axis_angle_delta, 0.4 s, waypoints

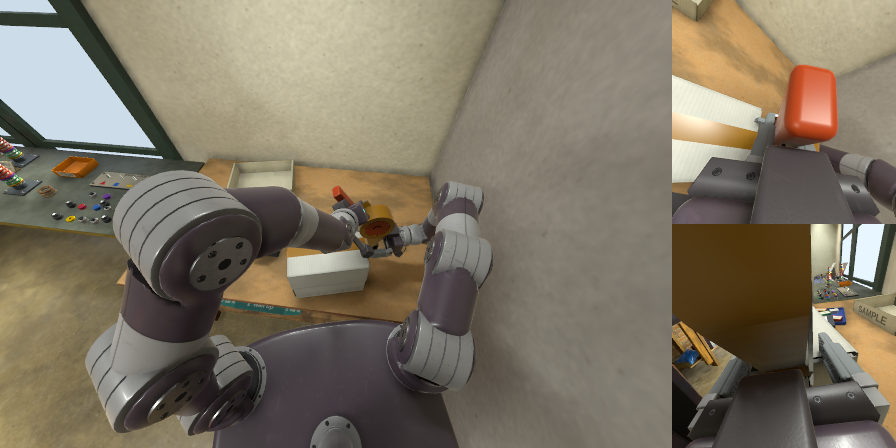R 419 -157 208, 2 100 -4, 100 -2 0, 94. L 427 -119 366, 74 -36 -57, -1 -85 52, 26. Base. Camera 14 -11 863, 60 -8 -80, -13 -99 0

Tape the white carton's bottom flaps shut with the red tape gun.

right position: 0.0 0.0 -0.6; rotation: -1.00 -0.07 -0.03 1.1
left position: 0.0 -1.3 -1.3; rotation: 1.00 0.01 0.02 8.4; gripper: 0.0
base: 0.0 0.0 0.0
